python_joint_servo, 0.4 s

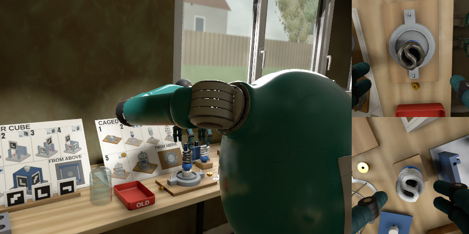R joints 76 38 -46 68 -111 100 -124, 577 -183 140, -2 1 -100, 95 -30 -2, 56, tips 0 -37 145, 12 36 146, -12 37 147. L joints 83 35 -55 97 -101 100 -111, 454 30 192, 3 -5 -100, -99 11 -3, 99, tips 0 58 145, 12 -58 147, -12 -57 147. Torso joints 472. Base. Camera -456 651 512, 83 -53 -19, -53 -85 3
right.servo_j([1.323, 0.664, -0.807, 1.184, -1.944, 1.745, -2.171])
right.gripper.move(0.056)
right.move_thumb(0.000, -0.037, 0.145)
right.move_index(0.012, 0.036, 0.146)
right.move_middle(-0.012, 0.037, 0.147)
left.servo_j([1.442, 0.611, -0.965, 1.702, -1.764, 1.749, -1.944])
left.gripper.move(0.099)
left.move_thumb(0.000, 0.058, 0.145)
left.move_index(0.012, -0.058, 0.147)
left.move_middle(-0.012, -0.057, 0.147)
torso.move(0.472)
base.move(0.000, 0.000, 0.000)

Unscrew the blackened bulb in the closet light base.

right.servo_j([1.322, 0.663, -0.807, 1.181, -1.944, 1.744, -2.172])
right.gripper.move(0.057)
right.move_middle(-0.012, 0.036, 0.146)
left.servo_j([1.518, 0.557, -1.063, 1.631, -1.734, 1.730, -1.956])
left.move_thumb(0.000, 0.059, 0.145)
